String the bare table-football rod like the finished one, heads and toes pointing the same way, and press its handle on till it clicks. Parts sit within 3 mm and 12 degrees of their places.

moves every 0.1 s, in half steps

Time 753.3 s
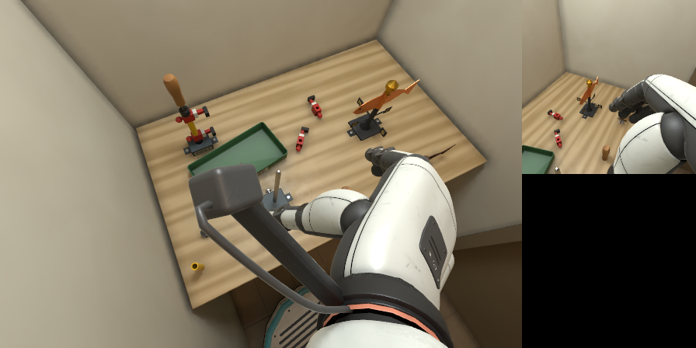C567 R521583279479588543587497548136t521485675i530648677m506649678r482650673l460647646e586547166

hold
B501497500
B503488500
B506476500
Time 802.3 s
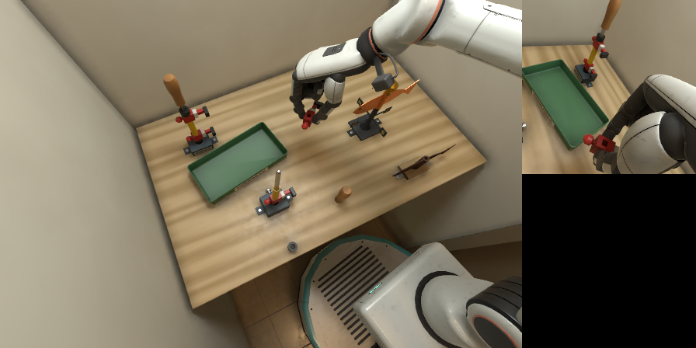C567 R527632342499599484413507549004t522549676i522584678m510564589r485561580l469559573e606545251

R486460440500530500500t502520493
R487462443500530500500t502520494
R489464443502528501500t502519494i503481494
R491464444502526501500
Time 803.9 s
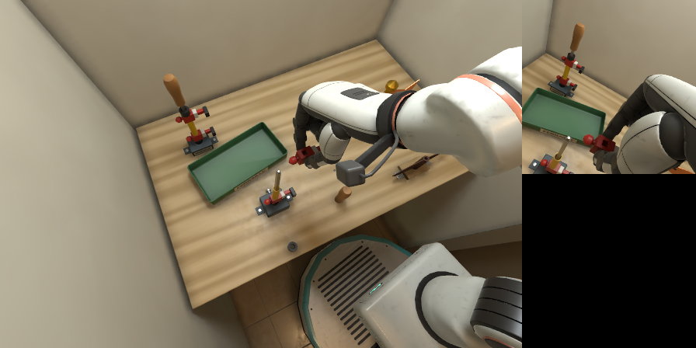C567 R520612307486599493458501591005t522549676i522584678m510564589r485561580l469559573e631546222

hold
hold
R502500501t502515495
hold
Rt502516495i503485495
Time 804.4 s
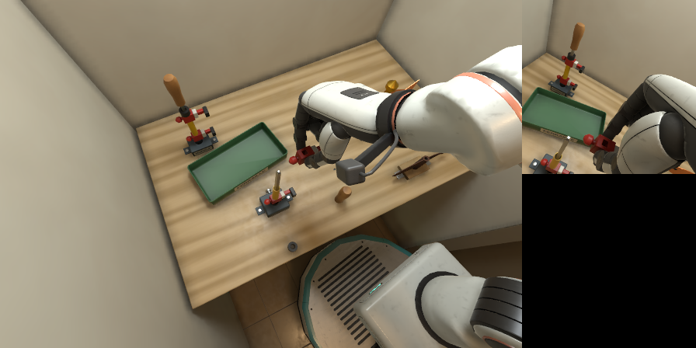C567 R520612307486599493458501591004t522549676i522584678m510564589r485561580l469559573e631546222

Rt502517495i503483495
Rt502518494i503482494
hold
R491500496t501516495i502483494
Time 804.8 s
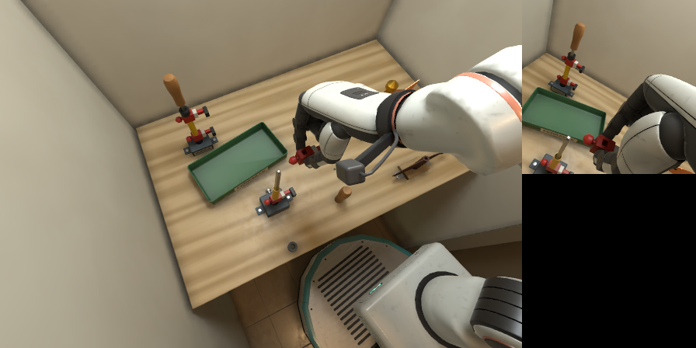C567 R520612307486599493458501591004t522549676i522584678m510564589r485561580l469559573e631546222

R471500486501502498500
R457502479502504496500t502515496i503484495
R453502478502506496500
R460502481t502514496i503485495
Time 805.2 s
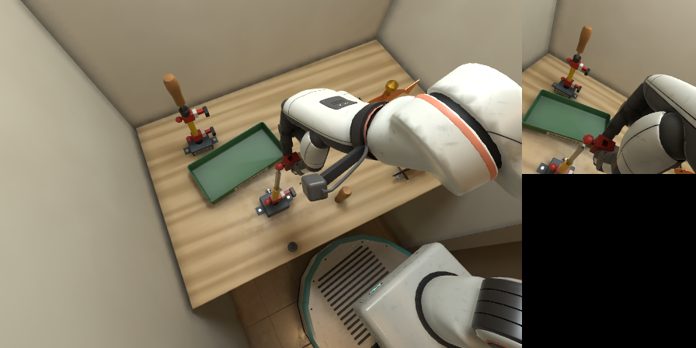C567 R512612303488599494461501592004t522549676i523584678m510564589r485561580l469559573e627545227

R474502489i502486495
R489504495t501513496
R498506499i501487496
R503508499
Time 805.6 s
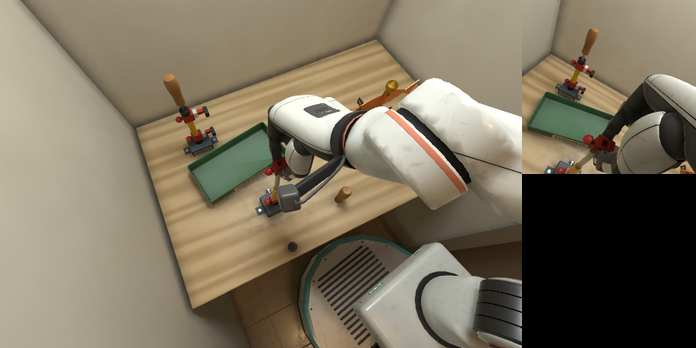C567 R508614301489599494461501592005t522549676i523584678m510564589r485561580l469559573e625544229

R502508501t502514496i502486496
R502508501
R502510501
R502514501t501512497i501487496
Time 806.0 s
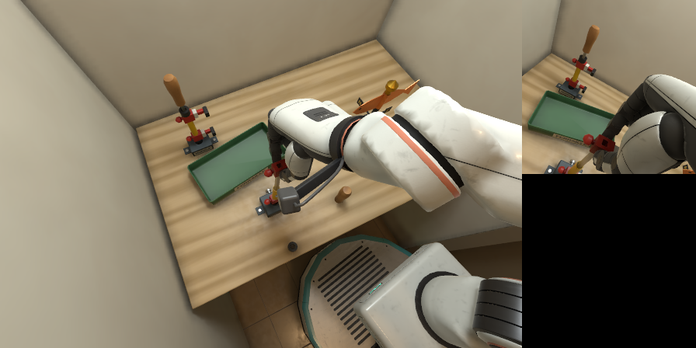C567 R508616301488599494461501592005t522549676i523585678m510564589r485561580l469559573e625544229

R503520499t501511497i501488496
R503530499i501489496
R502542501t501510497
R502554501i502490497
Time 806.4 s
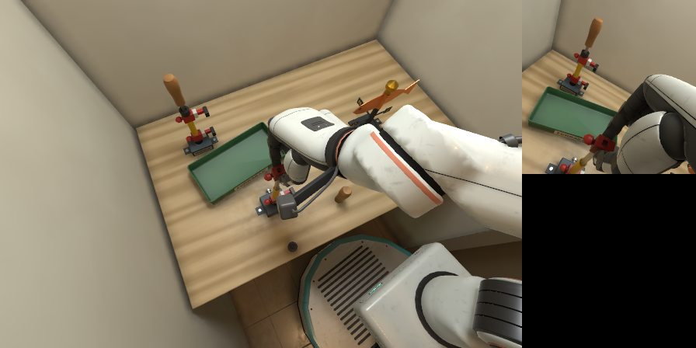C567 R508622302489599494461501592005t522548677i522585678m510564589r485561580l469559573e624544229

R503562499t501511496i502488496
R503564499t501514496i502487496
R502558501i502485495
R502546501t502517495i503483494
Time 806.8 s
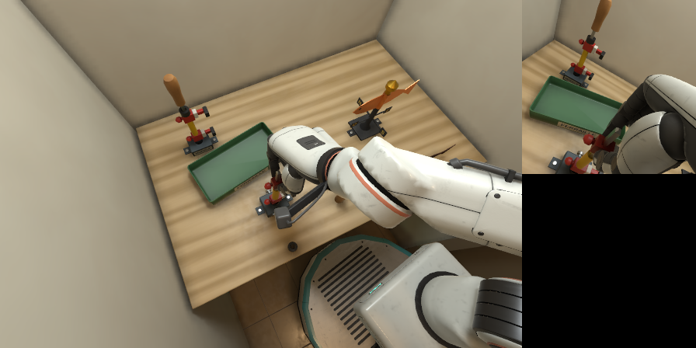C567 R508636302489599494461501592005t522549676i522584678m510564589r485561580l469559573e622544231

R503532499i503482494
R503520499i503483494
hold
hold
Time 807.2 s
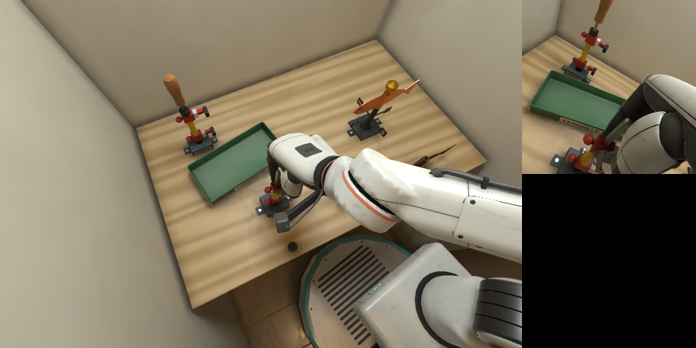C567 R509641301488599494461501592004t522549676i523584678m510564589r485561580l469559573e620544231

hold
Rt501512496i501487496
R502496501t500504499i500496499
Rt500499500i500501500
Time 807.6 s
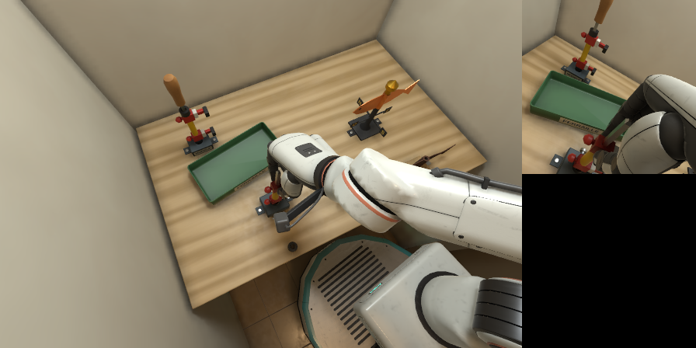C567 R509641301488599494461501592005t522548676i522585678m510564589r485561580l469559573e621544231

R502490501t500499500i500501500
R504470502t500498500i500502500
R504450502t500498500i500502500
R495440496500504504500t500494500i500506500m500499502r500499502l500499502
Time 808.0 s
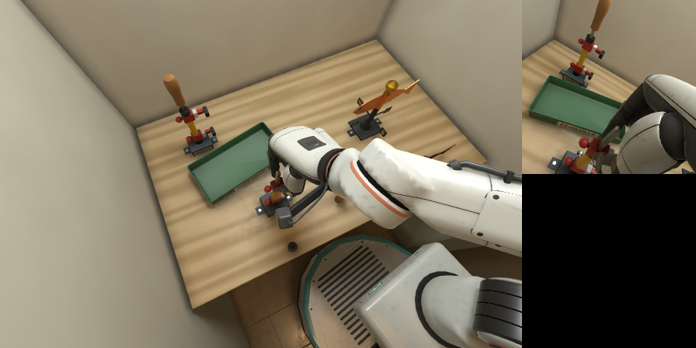C567 R509633302488599494461500592009t522546676i522588678m510564589r485561580l469559573e622544230

R481434490501510509500t500489500i499511500m500496506r500500505l500500504
R471434477499516513500t500489500i499510500m499500508r500497508l500499505
R464440463497520516500m500497508r500499504l502496505
R468468447497522516500m500500509r501496506l502497505
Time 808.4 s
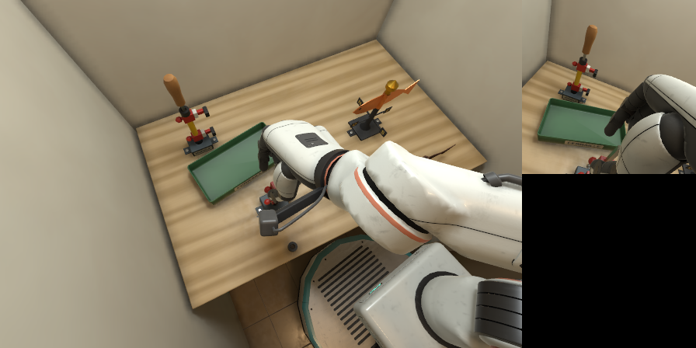C567 R501620295477597496474497597024t521534676i521599678m509561597r486559587l469556579e625544230

R478498439497524512500m500500507r500498507l500500504
R492526436499526508500m499502505l500501504
R502544438499526506500m499500503r500500503l500500503
R513556445499526508500m500500503r500501501
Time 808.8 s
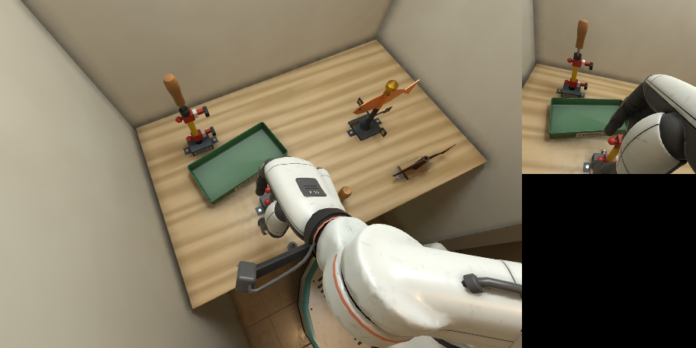C567 R500626282470595502494496600025t521534676i522599678m509562604r486557593l469556583e626544233

R521562450496528509500l501499501
R527566457495530511500l501500501
R532570461495532511500
R536572465497534512500
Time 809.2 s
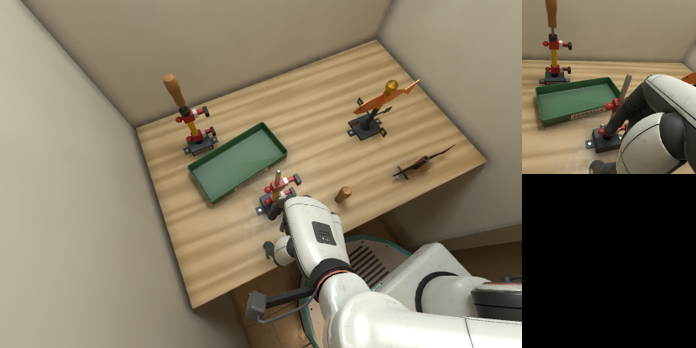C567 R505640273463592509518498598026t521534676i522599678m509562605r486557594l470556584e624544235

R537572468498534510500
R537574468500532511500
R537574468502530512500
R542574468502532512500
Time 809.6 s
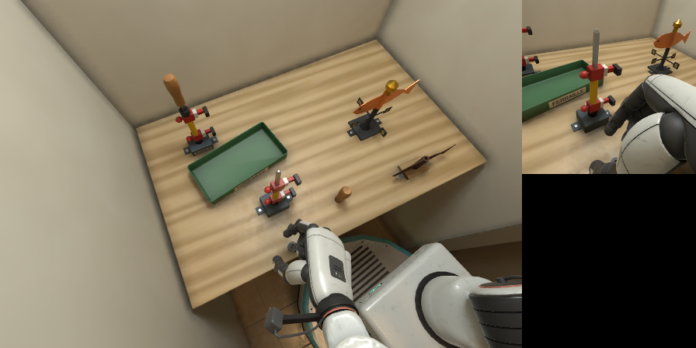C567 R513656267457588521542499591026t521534676i522599678m509562605r486557594l470556584e616544235

R539570469502532510500
R532558475501526507500
R525542482500518504500
R517522492499510502500
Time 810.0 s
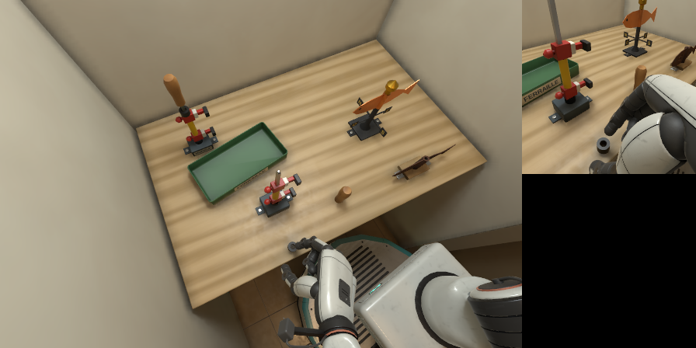C567 R520667263457585531558499582026t521534676i522599678m509562605r486557594l470556584e605544232

hold
hold
hold
R506508516
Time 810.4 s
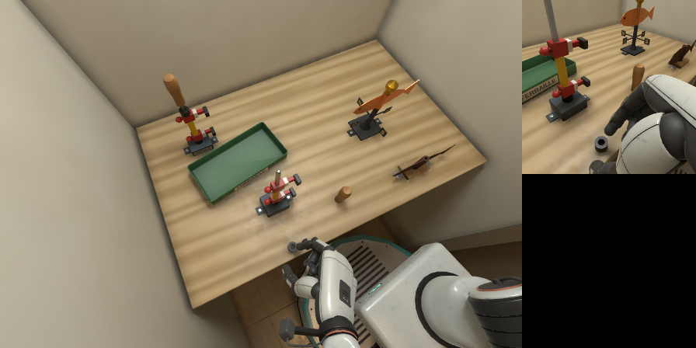C567 R520667263457585531558499582026t521534676i522599678m509562605r486557594l470556584e604544232

R512518533498498499500
R510532537
R504540528
R499540517
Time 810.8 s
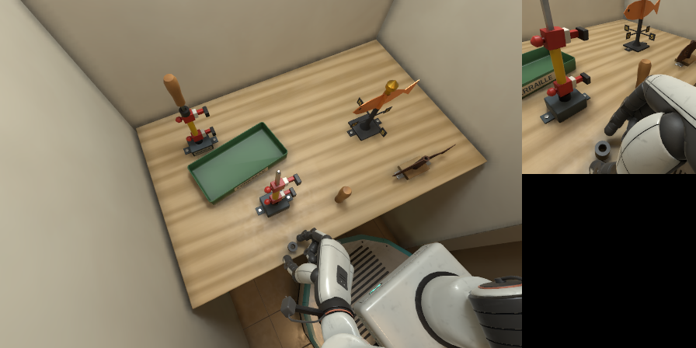C567 R521675270457585530557500582026t521534676i522599678m509562605r486557594l470556584e601544232

R496530509
R498514504
hold
R502502501
hold
Rt499502500i500498500
Rt499507500i500492500
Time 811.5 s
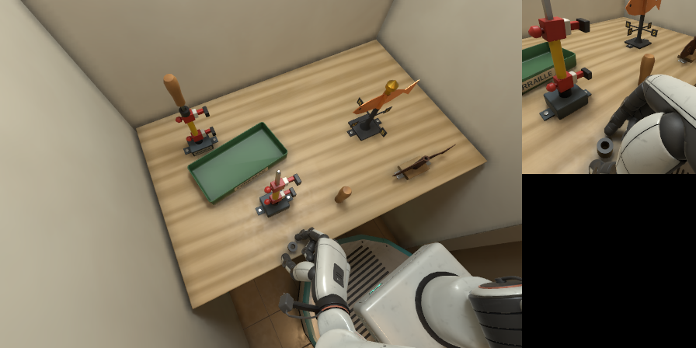C567 R521678270457585530557500582025t522534676i522599678m509562605r486557594l470556584e597545232

Rt499511500i500488500
Rt499511500
Rt500509498i501490498m500500498r500500498l500500499
Rt501519495i503481494m500499495r500500496l500500496
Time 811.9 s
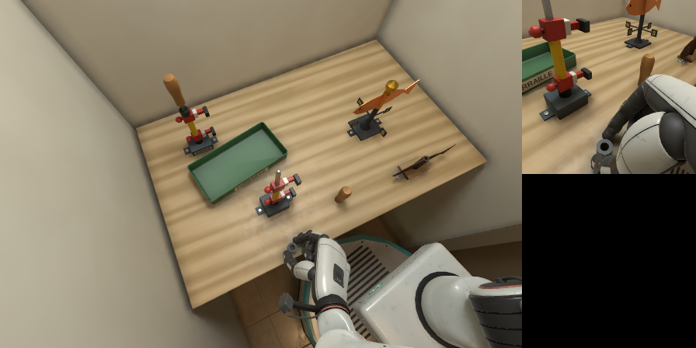C567 R521677270457585530557500582010t523544677i522588678m509562605r486557594l470556584e597545232

R502498501t501527491i504475491r500500496l501500496
R501472503m500500495r500500496l501501496
R499444506500502500500t501522493i503479493m500500495r500500496l501501496
R497418518500504500500t503516495i502483494r500500496
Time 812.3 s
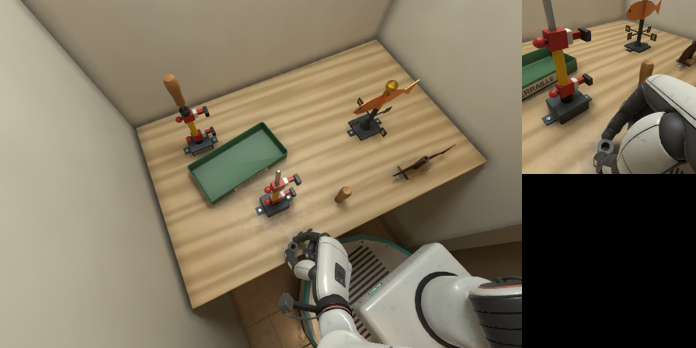C567 R520672271457585530558500582006t520547676i522586677m509562599r486557588l470557579e602544233

R492408529500508500500t503513497i502487496m500500496r500501496l500501497
R491400535500510500500t504514496i502486495m500500496r500501496l500501497
R493400538502510501500t503515496i502484495m500500496r500501496l500501497
R492402540502510501500t503518495i503483495m500500496r500501496l500501497
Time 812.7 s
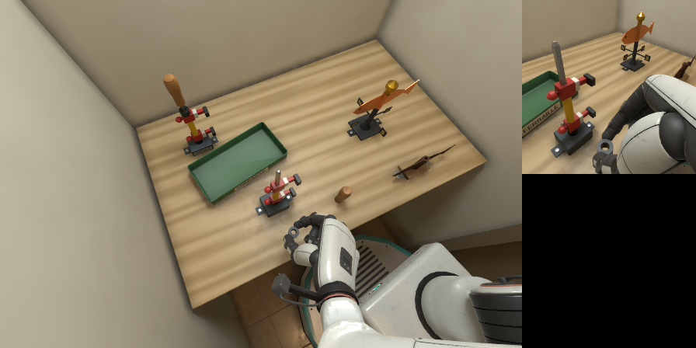C567 R519654276459586531562500579007t521546676i522586677m509562595r486558584l470558576e615543235

R492404540502510501500m500501496l500501497
R494404541502510501500t503517495r499502498l500501498
R494402541504510502500t503515496i502484495m500502498r499502498
R494402541504508502500t502513497i501486496
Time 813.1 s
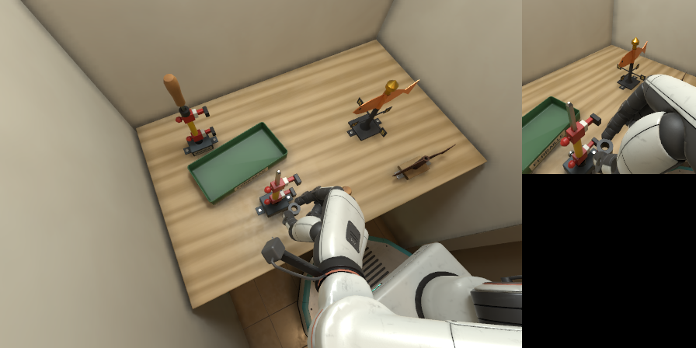C567 R517630286461586534567501574007t522547676i523587678m510563590r486560580l469559572e620544235

R495408537502508501500t502511497i501487496m500501499r500502499
R497424532502508501500t502511497i501489496
R498444525t502509498i501490497
R501472513t502508498i501491498
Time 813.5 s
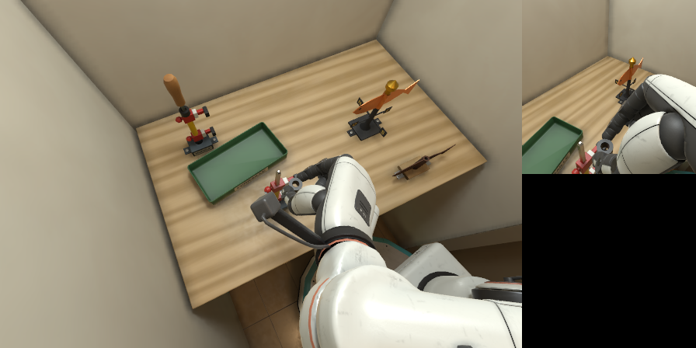C567 R516615292463586536570501571008t522546676i522587678m510564589r486561579l469559572e621544234

R500490504t502509497i501490497
Rt502508498i501491498
Rt502504499i501495498
R501500503i500496499m499499502r500499502l501499502
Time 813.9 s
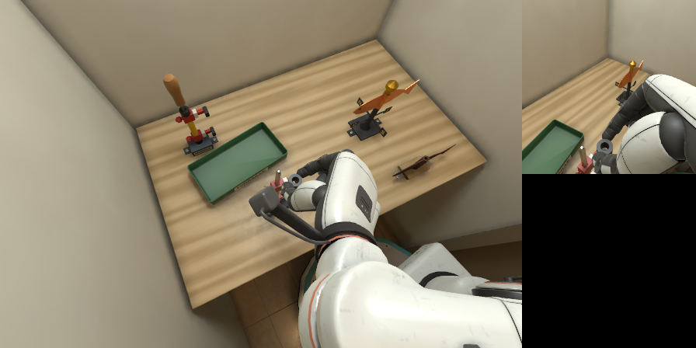C567 R515613293463585537570500571009t523546676i522587678m510564589r486561579l469559572e621544234

R489500515t501504499m499499503
R478502527t500505499i500495499r500499502l501499502
R471502531i501494498
R474502530502502501500i501493498
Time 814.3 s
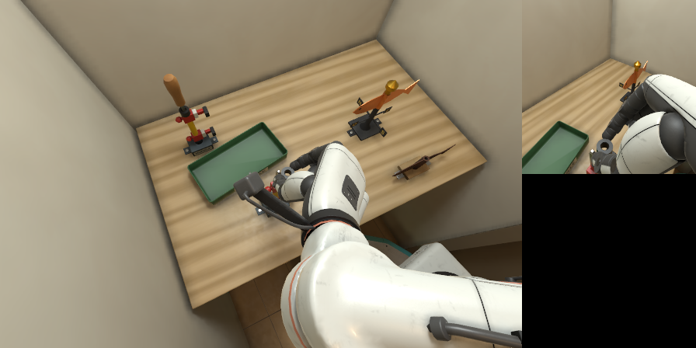C567 R511614298463585537571500571009t523546676i522588678m509563591r486560582l469558574e616544234

R482502523t501506499i501492498m500501499r499501499l500501499
R490502513t501509498i501490498r499501498
R496504505t501508498i501491498m500501498
R501506503t501506498i501493498l500500499
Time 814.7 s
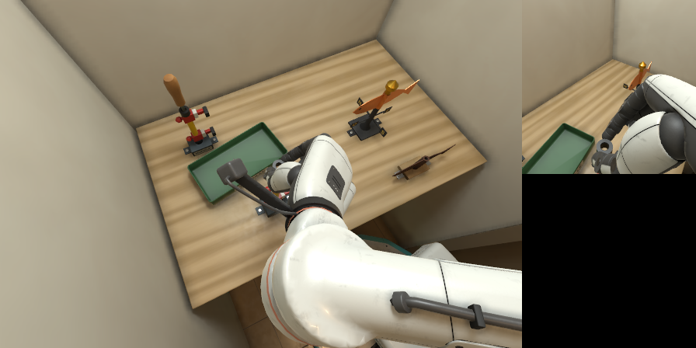C567 R508614301463585538571500570008t523546676i522587678m509563590r485561581l469559573e612543235

R502510501t501505499i501495499m500500501
R503508499t500504499r500500501l501499501
R503510499i500496499m500499503r500499502l501499502
R502512501m500499503
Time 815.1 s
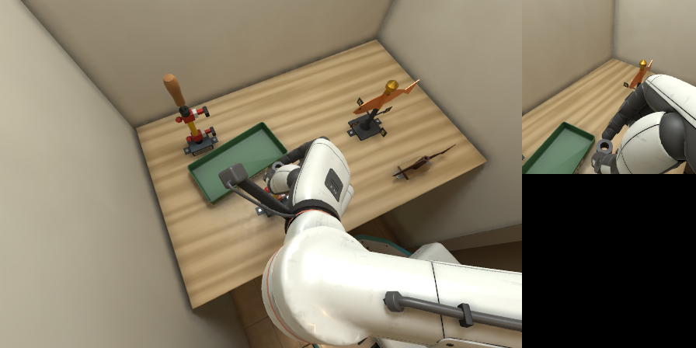C567 R508617301463585538571500570009t523545676i522588678m509563591r486560581l469558574e611544235

R502518501t500503499m500500503r500499502l501499502
R502526501m500500503r500499502l501499502
R502538501m500500503r500499502
R502548501
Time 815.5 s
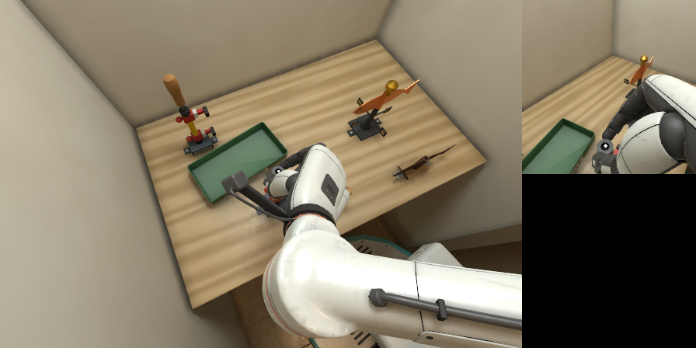C567 R508623301463585538571500570009t523545676i522588678m509562594r486559584l469557576e610544235

R503552499t501504499i501495498m500500501
R503548499t501505499i501494498m500501499r500501499
R502538501m500501498l501501499
R504528502t501507498i501493498m500501497r500501497l500501498
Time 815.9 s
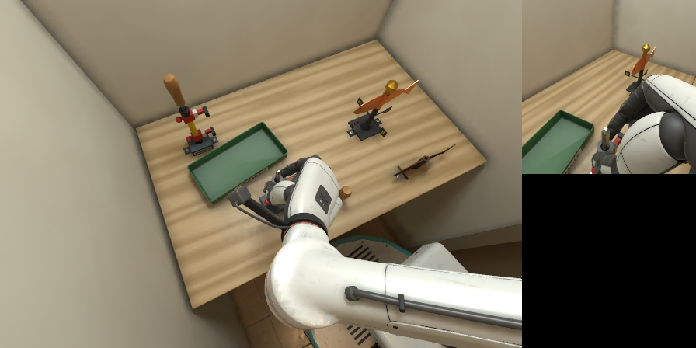C567 R508633301463585538571500570009t523545676i522587678m509563594r486559584l469557576e607544236

R502512501t501509498i501491498m500501497r500501497l500501498
Rt501508498i501492498m500500497r500501497l500501498
Rm500500497r500501498l500501498
Rr499501498
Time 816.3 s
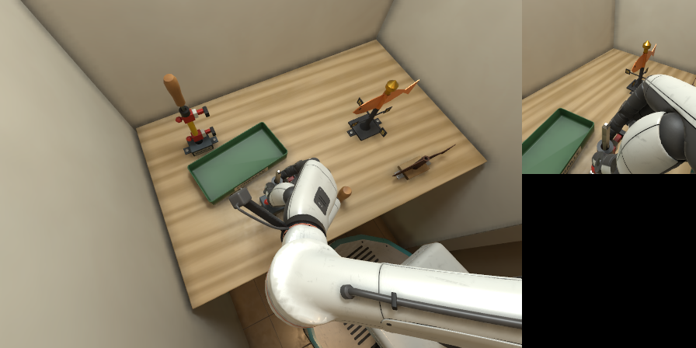C567 R508635301463585538571500570008t523546676i522587678m509564591r486561581l469559573e606544236

Rt501506499
Rt501503499i501496499
R504498500t500501500i500499500m500500501r501500501l500500501
Rt500499500i500501500
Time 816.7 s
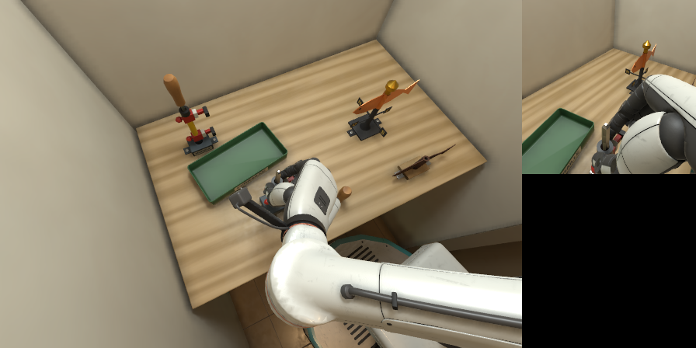C567 R508635301463585538571500570009t523545676i522587678m509564590r485561580l468559573e606544236

R503496499t500499500i500502500
R506488496t500498500i500502500
R516470487t500497500i499503500
R533470479500502500500t500492500i499508500m500498504r500498503l501499502
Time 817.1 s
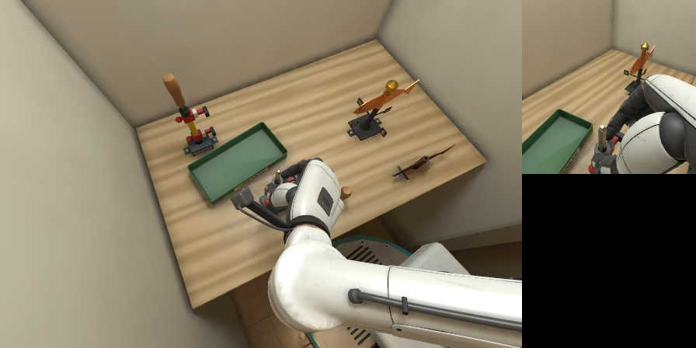C567 R509632299463585538571500570013t522543676i522590678m510564590r486561581l468559573e609544235

R555490473500512500500t499492500i499508500m500497506r499498506l502496505
R571518476499520502500m500497507r499500506l501498504
R579534483497524501500t499497500i500503500m499500509r499499506l501497505
R585546490498526499500r500500504l501498504
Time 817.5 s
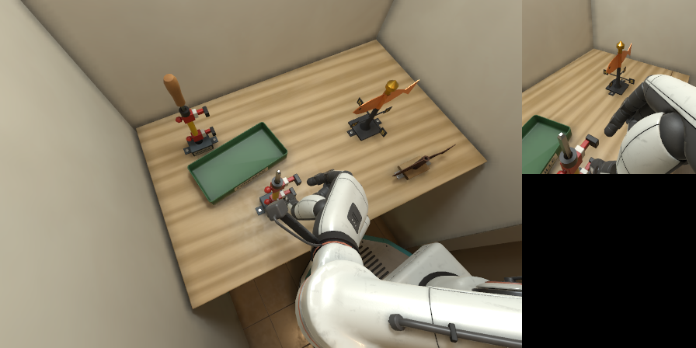C567 R524634295467584542579501561023t522535676i521598678m509560598r486559587l469556578e617544234

R583550494499528497500m499502505l501498504
R583552494499528497500m500500503r500500503
R581550493499528497500m500501503l500501502
R581550493499528497500r500499502
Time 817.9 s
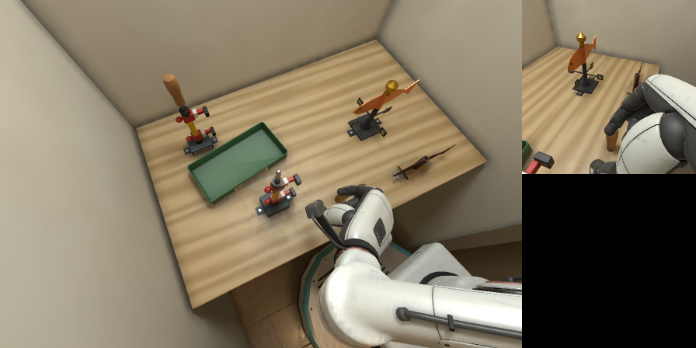C567 R542645293476585548590500544024t521535676i522599678m509561604r486559591l470554583e620544234

R579548494499526497500r500499502l500501502
R570542495499524497500m500500501
R554534495498520499500r500499501
R536522498498514499500
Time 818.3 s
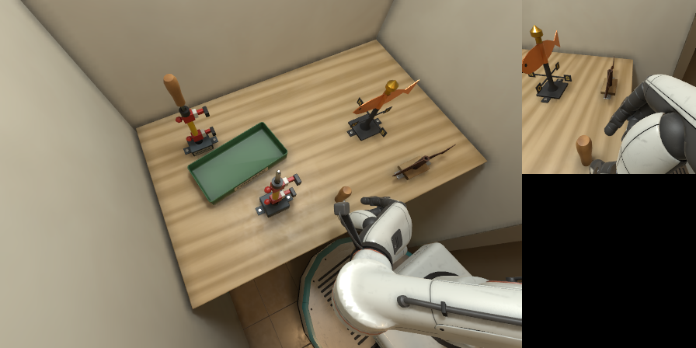C567 R556653292484585551596500529025t521535676i522599678m509562605r486558593l469555584e620544234

R516508498
R504502500
hold
hold
